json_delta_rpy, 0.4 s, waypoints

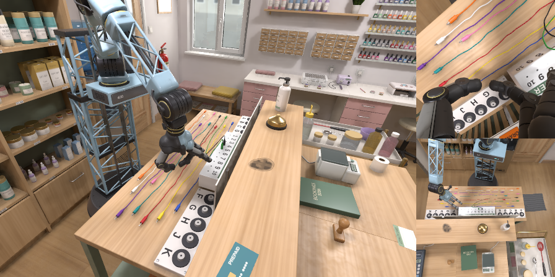R 715 -231 141, -10 11 -99, 44 90 5, 14, tips 0 -20 158, 30 124 157, 0 17 160, -30 124 157. Camera 1168 -727 682, -46 72 -52, 83 56 4

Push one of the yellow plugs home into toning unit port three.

{"arm": {"position": {"x": 19.3, "y": -71.2, "z": -28.9}, "rotation": {"roll": -1.0, "pitch": -4.1, "yaw": -30.9}, "thumb": {"thumb_x": 0.0, "thumb_y": -0.8, "thumb_z": 0.1}, "index": {"index_x": 0.0, "index_y": -0.4, "index_z": 0.6}, "middle": {"middle_x": 0.0, "middle_y": -0.1, "middle_z": 0.1}, "ring": {"ring_x": 0.0, "ring_y": 0.2, "ring_z": -0.2}}}
